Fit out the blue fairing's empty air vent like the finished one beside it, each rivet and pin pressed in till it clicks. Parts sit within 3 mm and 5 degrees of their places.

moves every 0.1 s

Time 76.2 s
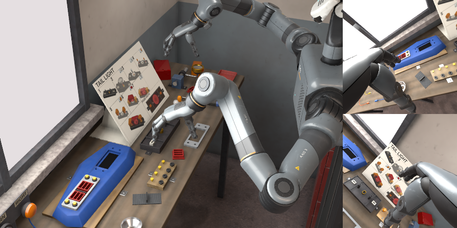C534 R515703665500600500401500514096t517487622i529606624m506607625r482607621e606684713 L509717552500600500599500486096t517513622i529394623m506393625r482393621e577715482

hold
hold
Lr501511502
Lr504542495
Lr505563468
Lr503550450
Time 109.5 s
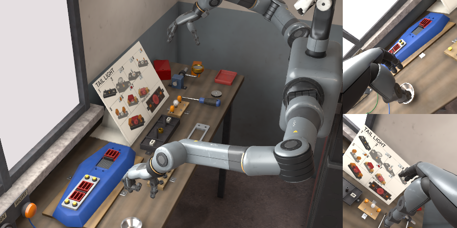C534 R518703694500600500404500529096t517487622i529606623m506607625r482607621e615684728 L483759530499600500589501455058t517490624i527417624m506416624r487460566e582685480

hold
hold
hold
L503498509500503500500
L506497518500506500500
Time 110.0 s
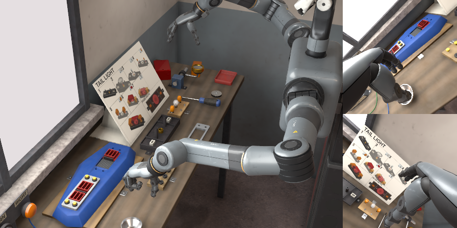C534 R518703694500600500404500529096t517487622i529606623m506607625r482607621e615684728 L484758532499600500588501452058t517490624i527417624m506416624r487460566e582685480

L509496526500509500500
L512496534500512500500
L515498541500514500500
L516499546500515499500
L516499547500516499500
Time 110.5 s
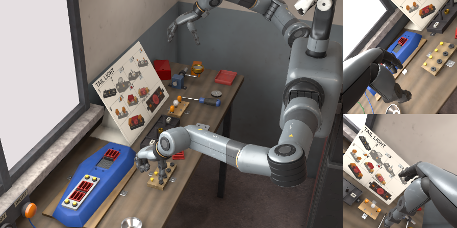C534 R518703694500600500404500529096t517487622i529606623m506607625r482607621e615684728 L491757553500600500573500432058t517490624i527417624m506416624r487460566e578690481

L516500547501516500500
L517500547501516500500
L517500547500517500500
L516500548500517500500
L516501548500516499500
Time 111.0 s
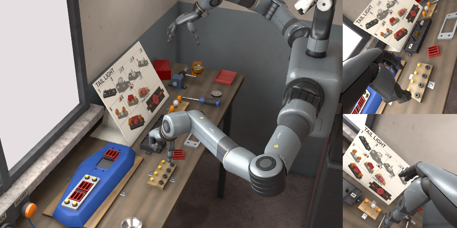C534 R518702693500600501404500529096t517487622i529606623m506607625r482607621e615684728 L500757579499600500548500412058t517490624i527417624m506416624r487460566e569704487

L516501547501516499500
L516502547501516500500
L516507546500515500500
L515512546500515500500
L514520543501515499500
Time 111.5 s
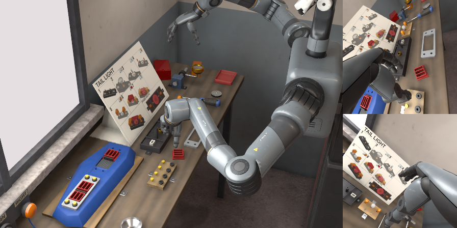C534 R518702694500600501404500529096t517487622i529606623m506607625r482607621e615684728 L509761605500600500520500402058t517490624i527417624m506416624r487460566e555716500

L513527537501513500500
L510530527500509500500
L507529519500506500500
L505525512501504500500
L503518507501503500500
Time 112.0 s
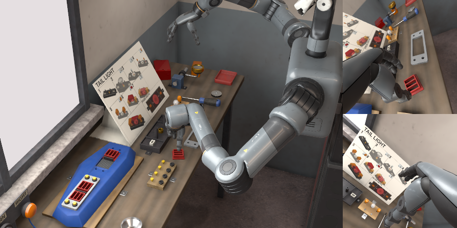C534 R518703694500600500404500529096t517487622i529606623m506607625r482607621e615684728 L513775617500600500505500400058t517490624i527417624m506416624r487460566e551726512

L501510504
hold
hold
hold
L501504498500502501500
L501509497500504501500
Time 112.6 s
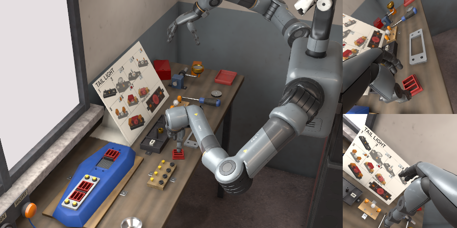C534 R518703694500600500404500529096t517487622i529606623m506607625r482607621e615684728 L514778617500600500503500400058t517490624i527417624m506416624r487460566e551728513

L501517498
L500521500
L500519500
L500515499
L500511500
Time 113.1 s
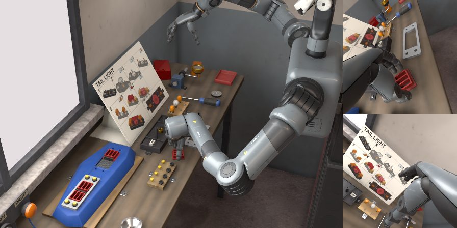C534 R518703694500600500404500529096t517487622i529606623m506607625r482607621e615684728 L514787617500600500501500400058t517490624i527417624m506416624r487460566e553730514

L500508500
hold
hold
L500498500t500497500i500503500m500503500
L500496500t500492500i499509500m500508500
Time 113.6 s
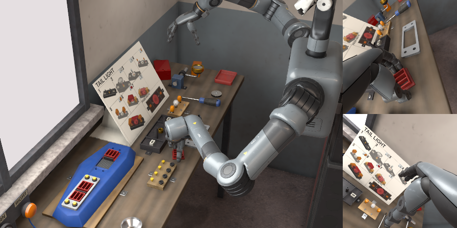C534 R518703694500600500404500529096t517487622i529606623m506607625r482607621e615684728 L514788617500600500501500400054t517489624i527419624m506418624r487460566e553731514

L500496500t500488500i499512500m500512500
Lt500499500i500500501m500501500
Lt500495499i500501500m500502500r500500499
Lt500491498i500504499m500503499r500500497
Lt501485497i499509498m500508498
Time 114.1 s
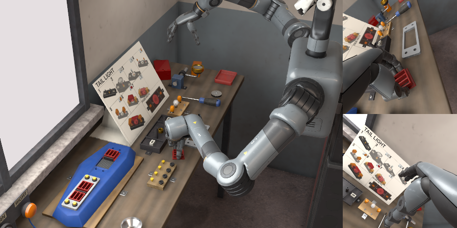C534 R518703694500600500404500529096t517487622i529606623m506607625r482607621e615684728 L514788617500600500501500400039t517480623i526425625m506425624r487460564e553731514

Lr500500497
Lt501487498i499508499m500507498r500500497
Lm500507499r500500497
Lr500500497
L500499500r500500497
L500494500
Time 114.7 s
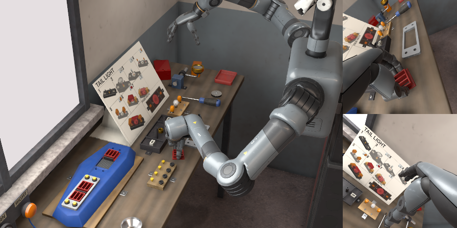C534 R518703694500600500404500529096t517487622i529606623m506607625r482607621e615684728 L514787617500600500501500400038t517480623i526426625m506426624r487460559e553731514

L500489500
L500483500r500499499
L499477500
L494469498500497500500
L487463495500494499500r500499499
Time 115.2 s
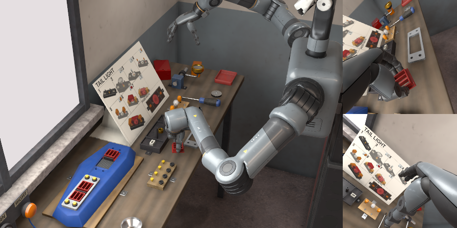C534 R518703694500600500404500529096t517487622i529606623m506607625r482607621e615684728 L512777617499600500503500400038t517480623i526426625m506426624r487459558e551727512

L478463491500490499500
L470467488500485500500
L465477486500483500500
L462488484500482500500
L462495484500482500500
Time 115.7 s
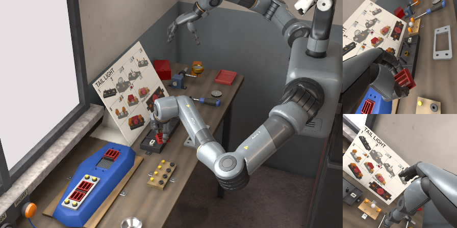C534 R518703694500600500404500529096t517487622i529606623m506607625r482607621e615684728 L496762610500600500530500405038t517480623i526426625m506426624r487458557e549721510

L462498485500482501500
L463500485500482501500
L463500484500482500500
L463500484500482500500
L462500484500482501500
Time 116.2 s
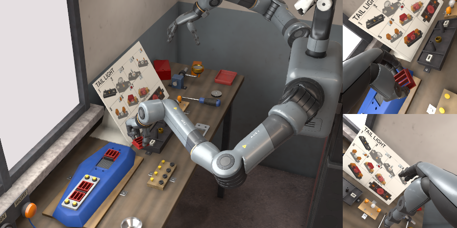C534 R518703694500600500404500529096t517487622i529606623m506607625r482607621e615684728 L475762602500600500560500420038t517480623i526426625m506426624r487458557e547721513

L462500485500482501500
L463501485499482501500
L463502485499482500500
L464505485500482500500
L468507486500484501500
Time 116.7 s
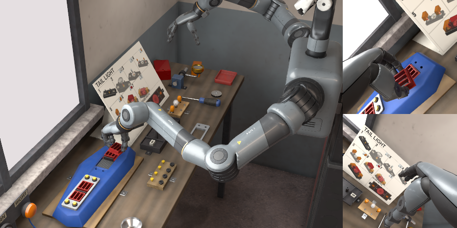C534 R518703694500600500404500529096t517487622i529606623m506607625r482607621e615684728 L454763594500600500584500445038t517480623i526426625m506426624r487458557e542721521

L473510488500487501500
L480511491500490501500
L486511494500493501500
L492507497499496501500
hold
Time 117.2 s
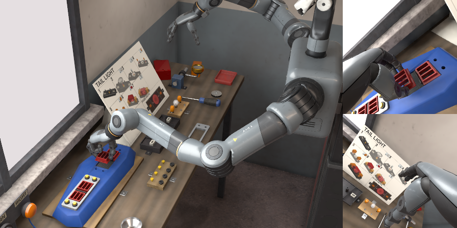C534 R518703694500600500404500529096t517487622i529606623m506607625r482607621e615684728 L444768590500600500592500460038t517480623i526426625m506426624r487458557e540722527

hold
hold
L501501500
L501504500
L500505501500499500500
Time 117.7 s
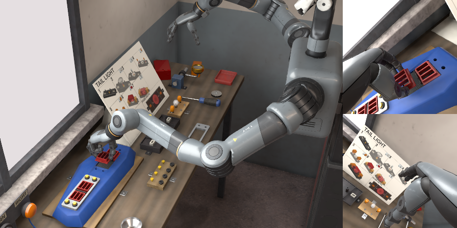C534 R518703694500600500404500529096t517487622i529606623m506607625r482607621e615684728 L444769590499600499592501461038t517480623i526426625m506426624r487458557e540723527

L500505502
L500505502
L501506501
L501506500e500499499
L500505500
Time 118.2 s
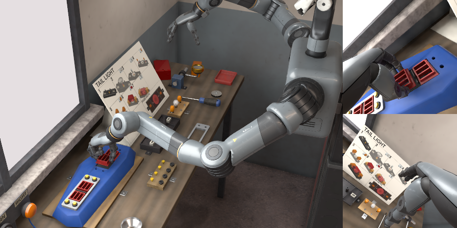C534 R518703694500600500404500529096t517487622i529606623m506607625r482607621e615684728 L444772590499600499592500461038t517480623i526426625m506426624r487458557e541723527

L500505500
L501506501
L501505501
L500504501
L500505501t502486498i500506499m500507498r500499499
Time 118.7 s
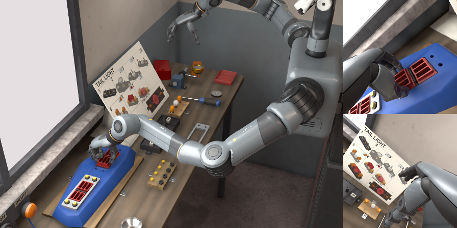C534 R518703694500600500404500529096t517487622i529606623m506607625r482607621e615683728 L444775591499600499592500461038t517480623i526426625m506426624r487458557e541724528

L500506500
L500505499
L501505499
L500500500
hold
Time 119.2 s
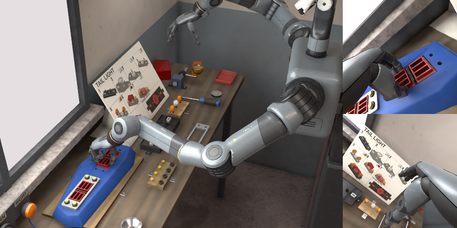C534 R518702694500600500404500529096t517487622i529606623m506607625r482607621e615683728 L445776591499600499592500461037t517480623i526426625m506426624r486457556e541725529

hold
hold
hold
hold
Lt501493499i500504500m500504499
L500501500t500499500i500501500m500501500
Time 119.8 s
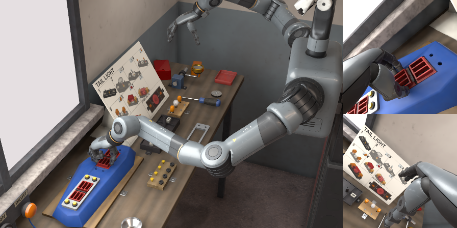C534 R518703694500600500404500529096t517487622i529606623m506607625r482607621e615683728 L444776591499600499592500461038t518480624i526426625m506426624r486457556e541725529

L501500500t500501500i500499500m500499500
L501499500t500502500i500498500m500498500
L500495500t500502500i500498500m500498500
L500489500t500502500i500497500m500498500
L500482501t500507500i501493500m500493500r500501503
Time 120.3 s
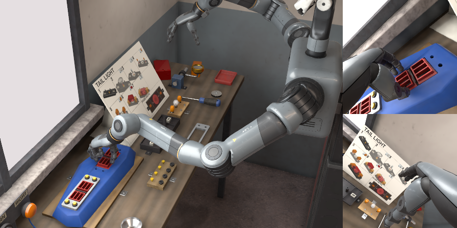C534 R518703694500600500404500529096t517487622i529606623m506607625r482607621e615683728 L445773591499600499592500461045t517483624i526422625m506423625r486457556e541724528

L503478502t500512500i501488500m500488500r500501505
L513477509t500512500i501490500m500489500r500501505
L525479517r500501505
L535484524i500498500r500501505
L541489528r500501504
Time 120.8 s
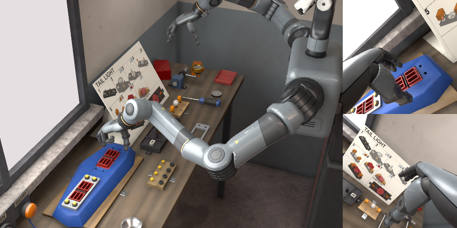C534 R518703694500600500404500529096t517487622i529606623m506607625r482607621e615684728 L457762599499600499592501462069t517496624i527411625m506411625r487459564e542724524

L544495529r500501503
L544498530
L544500530e504508503
L544501530
L544501530
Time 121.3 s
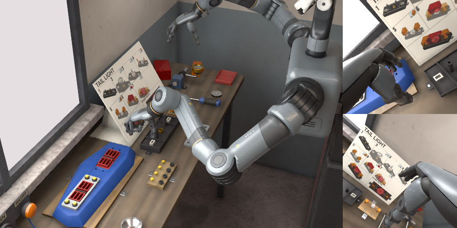C534 R518703694500600500404500529096t517487622i529606623m506607625r482607621e615683728 L481761615498600500592501462070t517497624i527411625m506411625r487460566e545729525

L544500530
L544500530
L544501530500500499500
L544501531
L543502530e500509521
